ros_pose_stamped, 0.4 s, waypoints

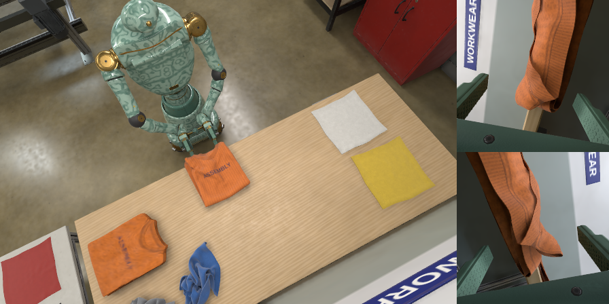R 559 -80 796, 98 1 20, -20 0 98, 110. L 555 80 794, 98 0 19, 19 0 -98, 110. Base. Camera 1181 2 2189, -36 8 -93, 43 90 -9
right_pose: {position: {x: 0.5586, y: -0.0796, z: 0.7961}, orientation: {x: 0.446, y: 0.449, z: 0.549, w: 0.546}}
right_gripper: {position: 0.1097}
left_pose: {position: {x: 0.5545, y: 0.0805, z: 0.7944}, orientation: {x: -0.448, y: 0.449, z: -0.548, w: 0.545}}
left_gripper: {position: 0.1097}
base: {forward: 0.0000, left: 0.0000, turn_left: 0.000}

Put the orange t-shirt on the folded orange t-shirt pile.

right_pose: {position: {x: 0.5887, y: -0.0788, z: 0.7957}, orientation: {x: 0.440, y: 0.446, z: 0.550, w: 0.551}}
left_pose: {position: {x: 0.5850, y: 0.0799, z: 0.7940}, orientation: {x: -0.447, y: 0.443, z: -0.549, w: 0.549}}
